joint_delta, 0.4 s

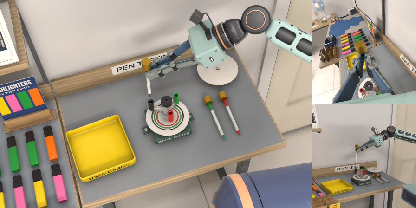R joints 54 90 100 98 -42 54 -53, 561 195 241, 7 89 -45, 100 -8 -1, 7. Torso joints 308. Base. Camera -150 302 1159, 55 -8 -83, -23 -97 -6

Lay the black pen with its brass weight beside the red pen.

R508492499507499497508493
